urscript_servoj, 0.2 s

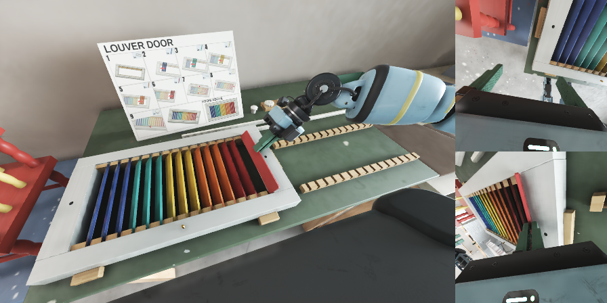R joints 123 64 -98 113 -59 58 37, 464 -195 909, -3 64 -77, 0 -77 -64, 5. L joints 148 79 -89 131 113 -107 55, 341 351 1029, 0 0 -100, 0 -100 0, 110. Torso joints 360. Base. Camera 204 -21 1256, 61 -18 -77, -28 -96 0
servoj([2.1539, 1.1181, -1.7054, 1.9656, -1.0296, 1.0105, 0.6523]) # right
rq_move(244) # right
servoj([2.5825, 1.3837, -1.5536, 2.2839, 1.9719, -1.8743, 0.9646]) # left
rq_move(0) # left
set_torso([0.360])
set_base([0.000, 0.000, 0.0000])

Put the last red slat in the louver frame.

servoj([2.1532, 1.1196, -1.7101, 1.9844, -1.0546, 0.9875, 0.6730]) # right
rq_move(255) # right
set_base([0.000, 0.000, 0.0003])
